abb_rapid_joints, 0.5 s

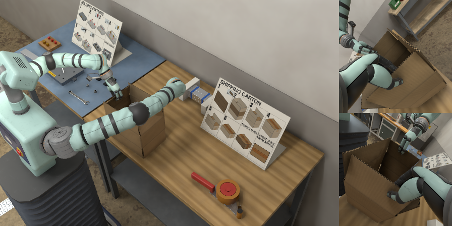R joints 94 50 -109 56 -50 96 69, 512 -216 248, -28 -2 -96, -8 100 0, 2, tips 14 31 103, 15 45 104, 4 46 103. L joints 69 37 -56 95 111 -78 2, 446 -11 248, 0 0 -100, -7 100 0, 3, tips 12 -32 104, 17 -48 103, 1 -47 105. Torso joints 372. Base. Camera -324 -1251 1643, 46 51 -73, 70 -71 -5
T_ROB_R: MoveAbsJ [93.8,49.8,-109.3,55.8,-50.0,96.0,68.5], vmax, fine, tool0;
T_ROB_R: g_MoveTo 2.4;
T_ROB_R: Set_thumb [13.8,30.5,103.4];
T_ROB_R: Set_index [14.7,45.3,103.8];
T_ROB_R: Set_middle [4.0,45.7,103.2];
T_ROB_L: MoveAbsJ [69.5,36.5,-55.9,95.1,111.0,-77.7,1.8], vmax, fine, tool0;
T_ROB_L: g_MoveTo 2.9;
T_ROB_L: Set_thumb [11.7,-31.8,104.0];
T_ROB_L: Set_index [17.2,-47.7,103.0];
T_ROB_L: Set_middle [1.1,-47.0,105.3];
Set_torso [372.4];
Set_base [0.0,0.0,0.0];

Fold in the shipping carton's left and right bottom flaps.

T_ROB_R: MoveAbsJ [94.0,55.6,-105.4,75.1,-47.8,69.0,80.5], vmax, fine, tool0;
T_ROB_R: g_MoveTo 16.2;
T_ROB_R: Set_thumb [12.7,22.1,103.6];
T_ROB_R: Set_index [15.0,55.0,104.9];
T_ROB_R: Set_middle [3.9,55.1,104.3];
T_ROB_L: MoveAbsJ [70.6,29.5,-58.1,89.5,106.6,-75.5,2.3], vmax, fine, tool0;
T_ROB_L: g_MoveTo 16.4;
T_ROB_L: Set_thumb [12.5,-23.3,103.6];
T_ROB_L: Set_index [17.2,-57.1,104.6];
T_ROB_L: Set_middle [1.6,-55.1,105.3];
